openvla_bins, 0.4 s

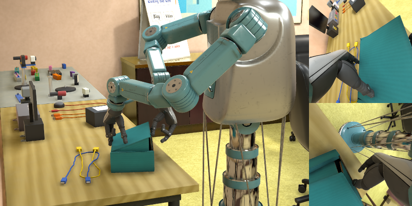R 14 127 1873, -47 78 -42, 81 57 15, 16, tips 16 26 124, 16 71 126, 6 43 74. L -137 142 1807, 20 98 -1, 61 -13 -78, 64, tips 13 7 124, 15 -99 126, 6 -44 74. Base. Camera 1416, -2 -97 -23

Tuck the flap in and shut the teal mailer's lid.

137 114 148 128 129 128 61 127 128 128 128 128 128 128 128 128 129 132 128 140 123 138 124 126 121 129 128 135 130 128 128 125 128 128 128
